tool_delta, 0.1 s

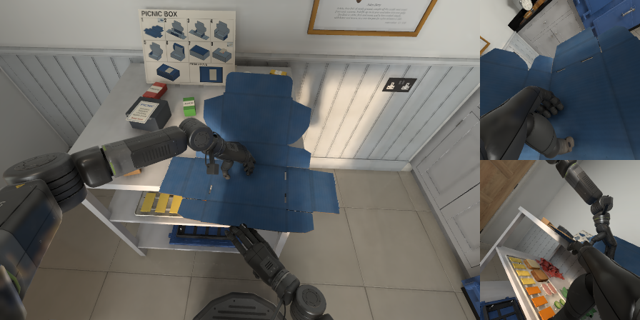R 5 696 211, -45 75 49, -51 -66 55, 96, tips 15 -37 106, 21 130 107, 4 130 108, -12 131 105, -31 125 84. L -6 598 429, 1 100 1, -95 1 -30, 51, tips 15 -14 124, 21 -80 126, 4 -79 125, -13 -80 122, -27 -82 109. Base. Head 3 51. Camera 1475, 0 78 63, 100 0 0

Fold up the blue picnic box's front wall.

R503524477503500500500t500500500i500500500m500500500r500501500l499500499 L502503510499500500498t499499500i499501500m500499501r500500500l500500500 B500500500
